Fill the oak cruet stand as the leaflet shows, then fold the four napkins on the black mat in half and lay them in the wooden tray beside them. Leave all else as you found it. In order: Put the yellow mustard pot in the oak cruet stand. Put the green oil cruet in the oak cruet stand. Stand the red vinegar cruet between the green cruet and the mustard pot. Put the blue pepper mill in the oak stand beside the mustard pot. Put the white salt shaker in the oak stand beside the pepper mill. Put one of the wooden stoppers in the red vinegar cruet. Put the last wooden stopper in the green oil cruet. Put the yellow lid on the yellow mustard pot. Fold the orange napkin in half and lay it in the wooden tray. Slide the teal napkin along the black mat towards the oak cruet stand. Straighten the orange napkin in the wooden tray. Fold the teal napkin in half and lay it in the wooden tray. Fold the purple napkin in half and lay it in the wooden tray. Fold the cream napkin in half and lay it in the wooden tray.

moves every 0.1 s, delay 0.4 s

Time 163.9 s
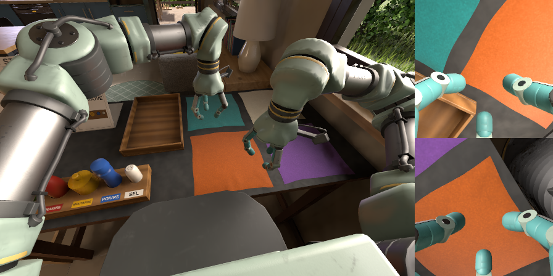C548 R535588311500600501419501441043t500470646i526515646m474515646e601546322 L501585360500600499594500466044t500530647i526485647m474485647e448525314 E490548

R480526492499500500500 L515529501
R482524493 L513526501
R483521494 L511523500
R487516495 L508517500
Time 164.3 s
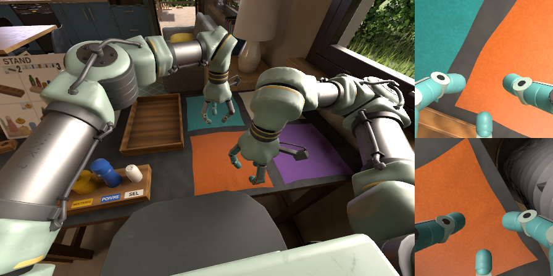C548 R527596307500600500421501439043t500470646i526515646m474515646e591553328 L508595362500600499593500462044t500530647i526485647m474485647e456532315 E490548

R491511496 L506512499
hold
R497502497
hold
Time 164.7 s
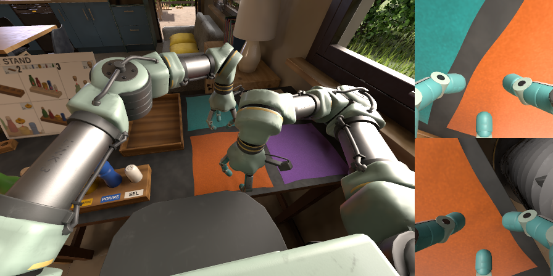C548 R522604305500600500421500439043t500470646i526515646m474515646e584559330 L512603363500600500593500462044t500530647i526485647m474485647e460538315 E490548

hold
hold
hold
hold
